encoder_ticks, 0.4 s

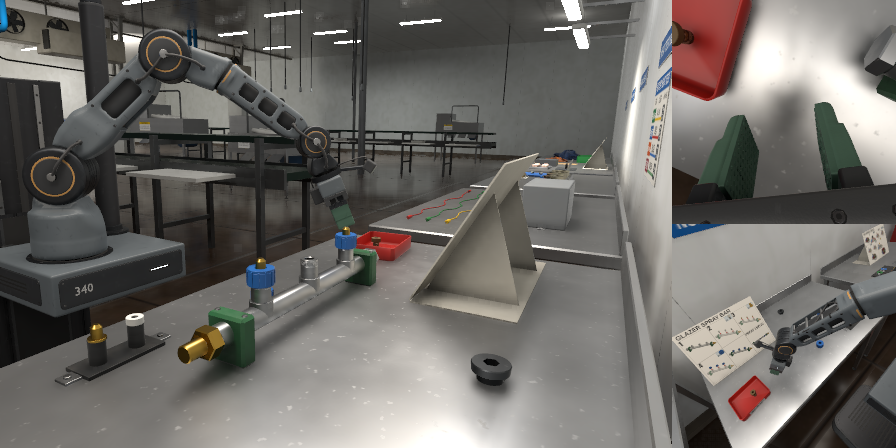R joints -43 36 89 -3 32 8, 487 392 971, 30 24 -92, 61 -79 -1, 44. Torso joints 512. Camera 1023 -526 1178, -51 84 -20, 85 52 2
1557,2455,3066,2009,2417,2144,44,512

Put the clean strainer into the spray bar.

1638,2338,3261,1962,2351,2234,44,512
